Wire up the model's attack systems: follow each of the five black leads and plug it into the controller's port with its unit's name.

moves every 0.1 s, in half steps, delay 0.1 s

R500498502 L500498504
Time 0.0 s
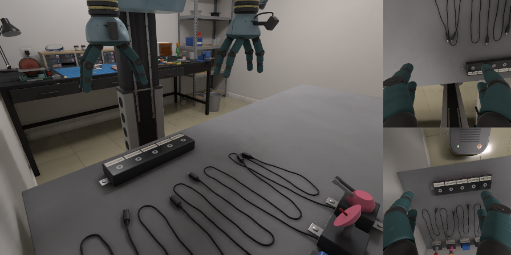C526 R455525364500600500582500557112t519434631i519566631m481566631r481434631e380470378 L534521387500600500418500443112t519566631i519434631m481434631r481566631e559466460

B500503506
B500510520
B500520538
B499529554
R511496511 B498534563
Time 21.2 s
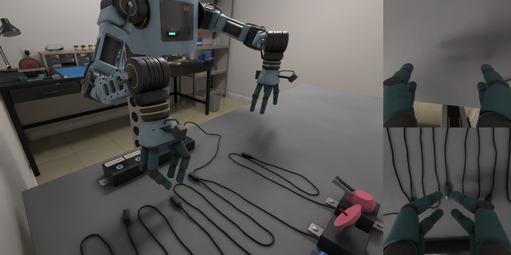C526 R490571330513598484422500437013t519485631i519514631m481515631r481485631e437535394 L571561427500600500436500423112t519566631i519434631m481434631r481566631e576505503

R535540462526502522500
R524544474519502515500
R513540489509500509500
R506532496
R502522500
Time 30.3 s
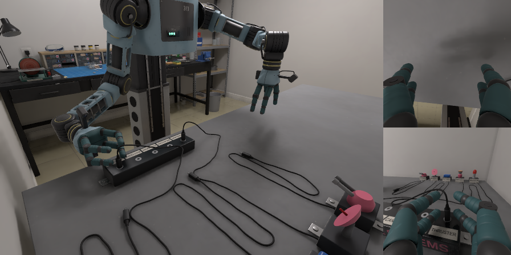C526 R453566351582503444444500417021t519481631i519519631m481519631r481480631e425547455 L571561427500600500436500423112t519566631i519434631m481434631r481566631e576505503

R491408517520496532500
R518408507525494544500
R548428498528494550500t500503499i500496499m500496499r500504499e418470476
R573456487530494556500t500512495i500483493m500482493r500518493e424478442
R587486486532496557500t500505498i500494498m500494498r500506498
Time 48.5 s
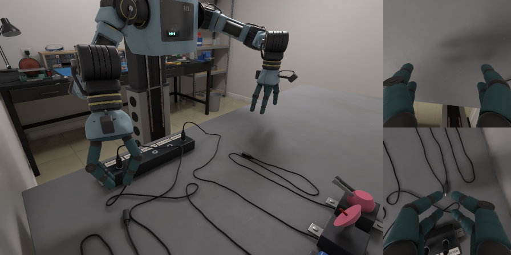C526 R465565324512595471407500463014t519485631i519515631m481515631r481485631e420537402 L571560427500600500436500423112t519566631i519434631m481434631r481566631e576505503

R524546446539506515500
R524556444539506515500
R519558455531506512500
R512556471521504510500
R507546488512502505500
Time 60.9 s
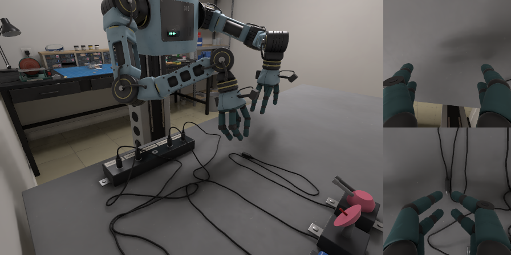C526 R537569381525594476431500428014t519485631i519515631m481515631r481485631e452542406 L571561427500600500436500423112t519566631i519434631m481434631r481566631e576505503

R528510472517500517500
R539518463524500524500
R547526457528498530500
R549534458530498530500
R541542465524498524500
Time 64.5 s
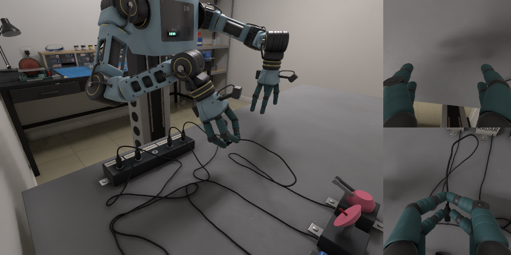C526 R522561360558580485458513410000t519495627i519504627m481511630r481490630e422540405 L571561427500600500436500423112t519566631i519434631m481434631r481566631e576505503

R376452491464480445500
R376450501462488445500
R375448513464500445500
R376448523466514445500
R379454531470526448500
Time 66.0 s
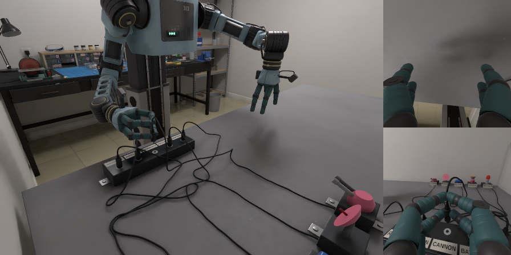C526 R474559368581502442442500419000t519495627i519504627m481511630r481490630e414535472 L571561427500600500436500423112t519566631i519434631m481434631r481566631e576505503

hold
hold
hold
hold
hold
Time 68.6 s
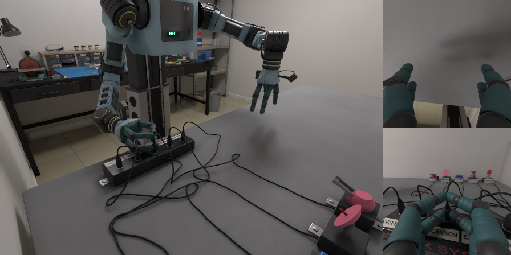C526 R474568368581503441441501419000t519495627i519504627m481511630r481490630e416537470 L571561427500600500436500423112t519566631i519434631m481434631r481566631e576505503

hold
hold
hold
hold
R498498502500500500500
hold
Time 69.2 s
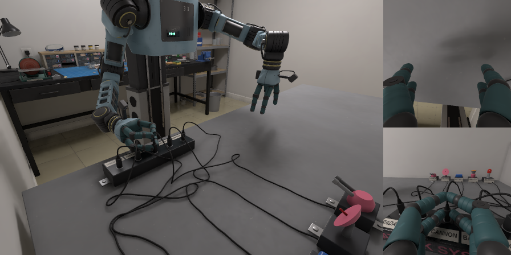C526 R474568368581503442441502419000t519495627i519504627m481511630r481490630e415537470 L571561427500600500436500423112t519566631i519434631m481434631r481566631e576505503

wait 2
Rt499523484i500466470m500458465r500542465
R498498502498500500500t499512493i500479485m500470481r500529481
Rt500495501i500502500m500495497r500504497
Rt500486503i500515503m500509501r500491501
Rt500484504i500518504m500510501r500490501
R500498502t500489503i500515504m500511502r500490502
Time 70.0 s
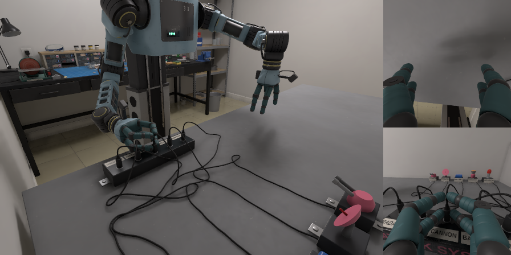C526 R473567368581503442441501419007t519487629i519510629m481514630r481486630e415537470 L571561427500600500436500423112t519566631i519434631m481434631r481566631e576505503

R500498502t500496501i500507502m500506501r500494501
Rm500501500r500498500
Rm500499500r500501500
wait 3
R498500502
hold
R496498504
R491494507
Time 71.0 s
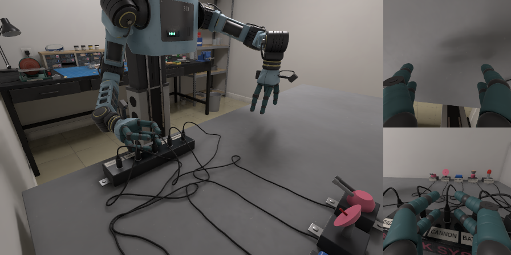C526 R473567368581503442441501419024t519480631i519520631m481520631r481480631e415537470 L571561427500600500436500423112t519566631i519434631m481434631r481566631e576505503

R483486515
R470472524
R460456531t500491500i500509500m500509500r500490500
R457444533t500479500i500521500m500521500r500478500e469456536
R460436529t500473500i500527500m500527500r500473500e465454534
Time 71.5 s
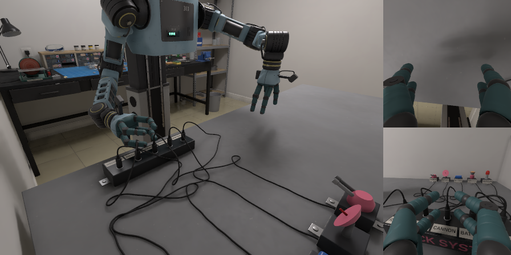C526 R469564371581503441441501419027t519478631i519521631m481521631r481479631e414534474 L571561427500600500436500423112t519566631i519434631m481434631r481566631e576505503

R466434524t500480500e470456530
R474442520e480464525
R483456515e489474517
R489470509
hold
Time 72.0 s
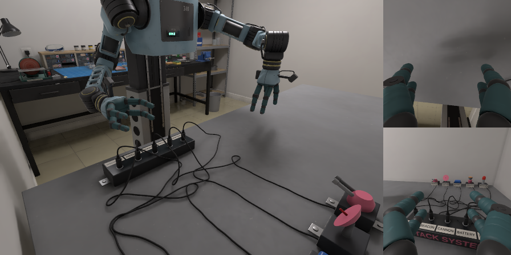C526 R463551376581503441441501419079t519452631i519548631m481547631r481453631e408524480 L571561427500600500436500423112t519566631i519434631m481434631r481566631e576505503

hold
hold
hold
hold
hold
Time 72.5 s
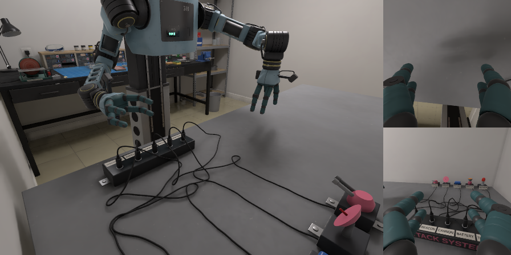C526 R462550376581503442441501419079t519452631i519548631m481548631r481452631e408524480 L571561427500600500436500423112t519566631i519434631m481434631r481566631e576505503

hold
hold
hold
hold
hold
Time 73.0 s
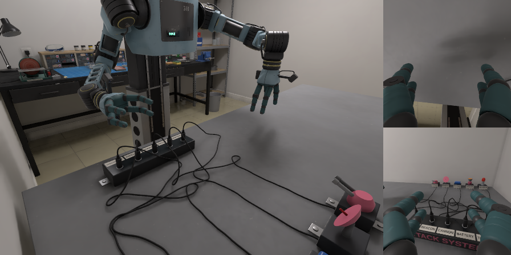C526 R462550376581503441441501419079t519452631i519548631m481548631r481452631e408524480 L571561427500600500436500423112t519566631i519434631m481434631r481566631e576505503

done
